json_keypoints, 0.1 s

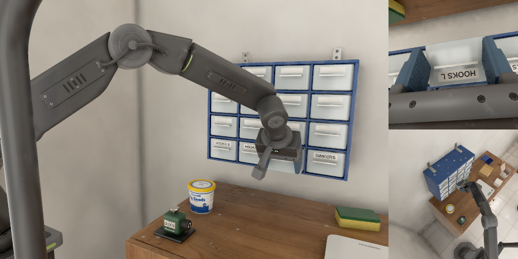R 533 -370 170, 64 0 -77, 0 100 0, 70. Camera -185 -529 379, 85 50 -17, 51 -86 0
{"arm": {"points": [455.5, -369.8, 262.0, 532.5, -414.7, 169.9, 532.7, -324.7, 170.1]}}

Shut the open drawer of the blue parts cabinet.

{"arm": {"points": [473.5, -369.1, 256.4, 556.1, -414.3, 169.5, 556.3, -324.3, 169.5]}}
